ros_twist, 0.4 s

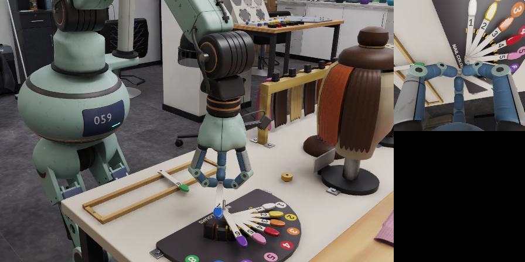R 585 -115 77, -4 3 -100, 59 -80 -5, 11, tips 0 -13 132, 13 6 133, -13 6 133. Base. Camera 995 -644 448, -62 70 -36, 75 67 1

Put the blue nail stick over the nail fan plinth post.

twist: {linear: {x: 0.034, y: -0.016, z: -0.010}, angular: {x: 0.00, y: -0.01, z: -0.06}}
gripper: {position: 0.000}
thumb: {thumb_x: 0.000, thumb_y: -0.002, thumb_z: 0.003}
index: {index_x: -0.002, index_y: 0.002, index_z: 0.000}
middle: {middle_x: 0.000, middle_y: 0.000, middle_z: 0.000}
cmd_vel: {linear: {x: 0.000, y: 0.000}, angular: {z: 0.000}}
